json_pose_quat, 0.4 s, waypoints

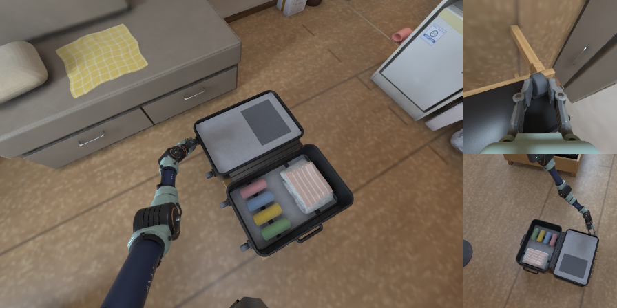R 344 477 348, 56 38 -74, -5 90 42, 28. Base. Camera 237 42 1210, 24 27 -93, 75 -66 0
{"arm": {"position": [0.344, 0.477, 0.348], "rotation": [0.291, 0.042, 0.932, 0.215], "gripper": 0.028}, "base": [0.000, 0.000, 0.000]}

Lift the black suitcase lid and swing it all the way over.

{"arm": {"position": [0.345, 0.476, 0.348], "rotation": [0.292, 0.040, 0.930, 0.218], "gripper": 0.047}}
